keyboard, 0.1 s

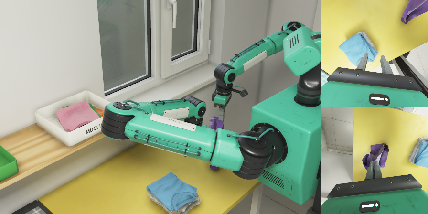R 264 890 1487, 0 100 0, -40 0 -92, 2. L 121 934 1282, -1 100 -1, 100 1 3, 38. Base. Camera 1907, 0 49 87, 100 0 0

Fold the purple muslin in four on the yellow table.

R> d3 r9 s4 e2 x2
